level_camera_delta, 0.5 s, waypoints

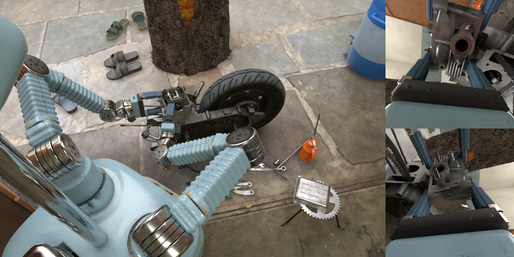R -146 901 737, 5 12 99, 7 -99 12, 84. L -199 906 812, 97 9 24, -6 99 -11, 82. Camera 1238, -5 81 59, 100 6 0

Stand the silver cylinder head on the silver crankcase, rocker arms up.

R497506500502500499490 L501504503500498499490
